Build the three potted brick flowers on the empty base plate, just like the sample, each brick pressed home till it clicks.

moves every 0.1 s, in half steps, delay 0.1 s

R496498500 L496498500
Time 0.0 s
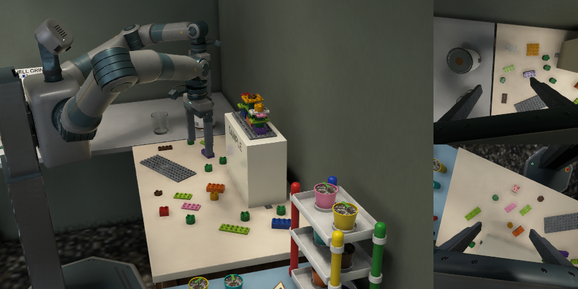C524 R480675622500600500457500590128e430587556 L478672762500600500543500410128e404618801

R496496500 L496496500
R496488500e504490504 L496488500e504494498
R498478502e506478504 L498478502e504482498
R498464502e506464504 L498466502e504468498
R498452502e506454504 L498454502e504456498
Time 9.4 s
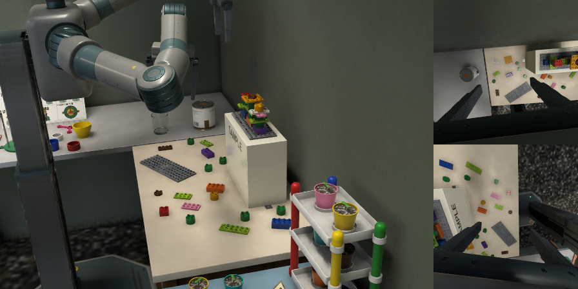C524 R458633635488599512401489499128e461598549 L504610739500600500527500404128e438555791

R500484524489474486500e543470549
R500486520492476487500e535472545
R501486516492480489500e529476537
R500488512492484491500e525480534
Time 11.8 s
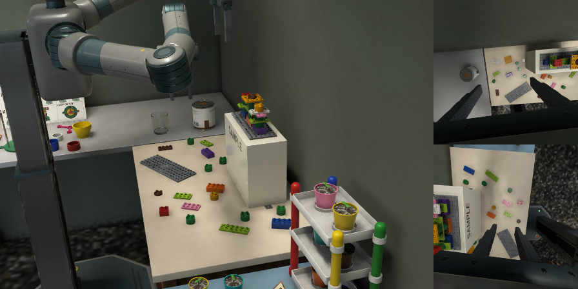C524 R468638635500600500400500491048e464589552 L504610739500600500527500404128e438555791

R596598434500562498500
R596598436500566498500
R596598434500568498500
R596598434500570498500
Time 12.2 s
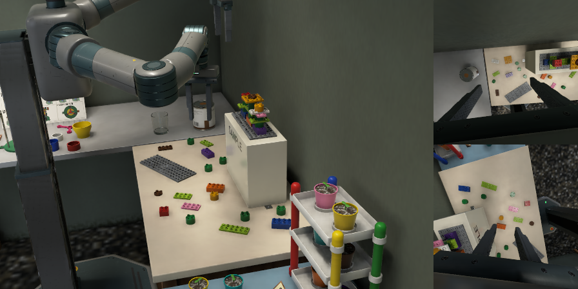C524 R483653625499600501403499524048e457595545 L504610739500600500527500404128e438555791

R596598436500570498500
R596600436500572498500
R596600438500572498500
R596600438497572496500
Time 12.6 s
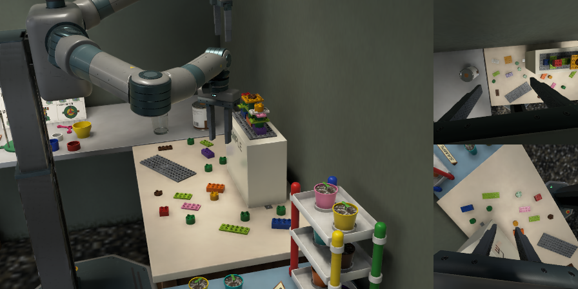C524 R498669614499600501419499558048e453600542 L504610739500600500527500404128e437555791

R596598438497572496500
R597598440500572498500
R597600440500570498500
R597600442500570498500
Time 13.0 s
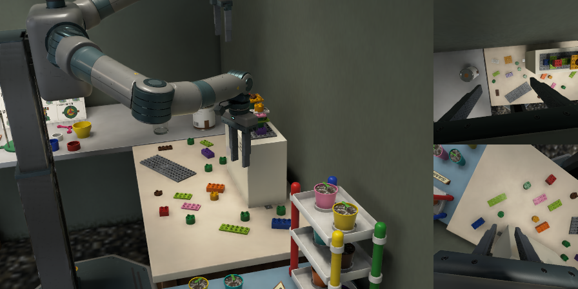C524 R514685604499600500447500585048e454606544 L504610739500600500527500404128e437555791

R597600442500568498500
R597600442499566496500
R596600444499562496500
R590602447499558496500
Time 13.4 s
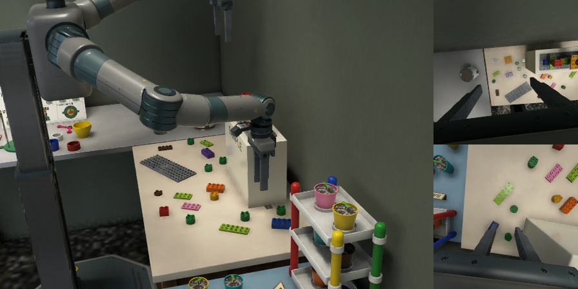C524 R529701595499600500481499598048e459613551 L504610739500600500527500404128e437555791

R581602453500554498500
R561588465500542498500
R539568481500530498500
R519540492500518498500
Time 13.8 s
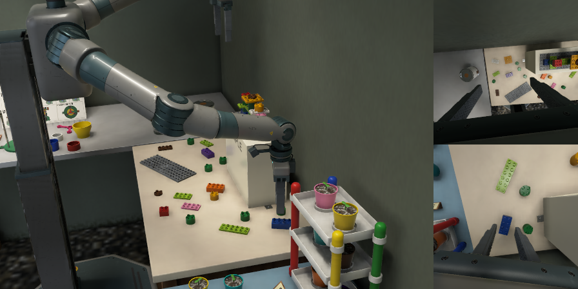C524 R543717586499600501510499600048e465622562 L504610739500600500527500404128e437555791

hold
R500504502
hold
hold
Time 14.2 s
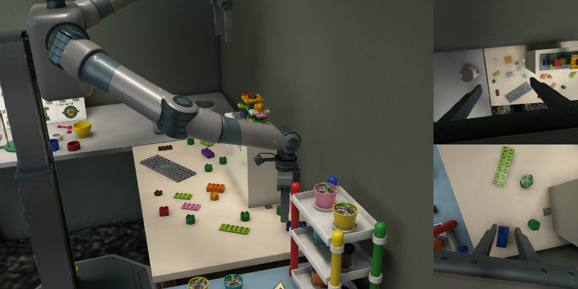C524 R545722585500600501517499598048e467625567 L504610739500600500527500404128e437555791

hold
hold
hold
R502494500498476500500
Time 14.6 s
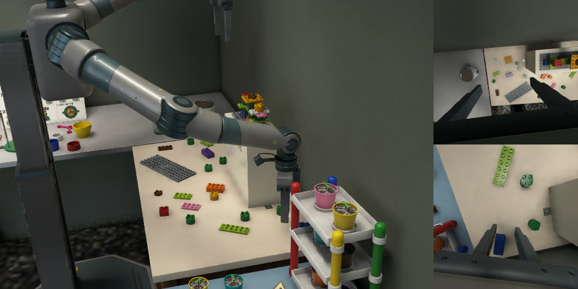C524 R545723585500600501518499598048e467625567 L504610739500600500527500404128e437555791

R506490499498452500500
R509488496498428502500e523492528
R511488496499416504500
R513488496499412504500
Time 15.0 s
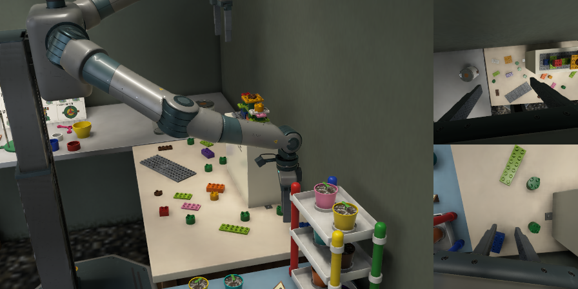C524 R546722585499600500498500600048e468625568 L504610739500600500527500404128e437555791

R513488496499410504500
R511486494499410504500
R511488494496408503500
R511488494496408503500
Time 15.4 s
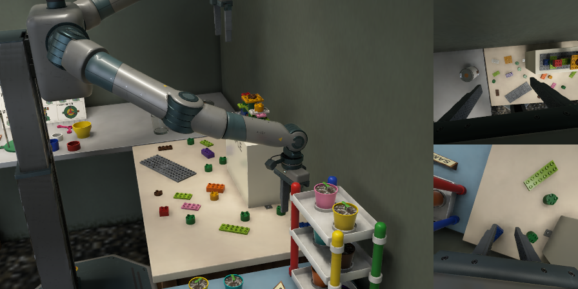C524 R549721584497600499452500588048e471624572 L504610739500600500527500404128e437555791

R511490494496408503500
R511490494494410503500
R511492496494410501500
R511492494494410501500e514492520
